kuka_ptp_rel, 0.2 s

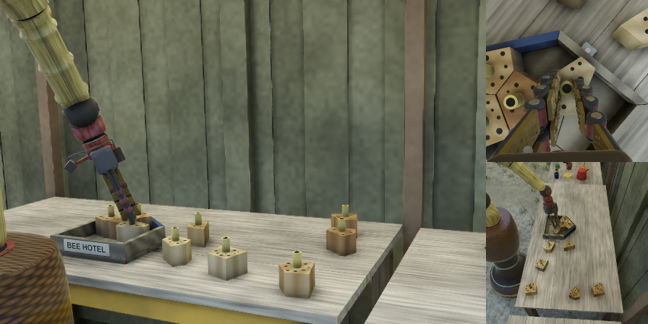R joints 0 -15 68 88 -34 33 87, 521 -84 97, 18 -31 -93, -86 -51 0, 16. Torso joints 222. Camera -735 -701 416, 96 24 -15, 24 -97 -3

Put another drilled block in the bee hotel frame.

PTP_REL {A1 0.04, A2 0.14, A3 0.24, A4 -0.12, A5 -0.23, A6 -0.23, A7 0.24}
GRIP(0.0)
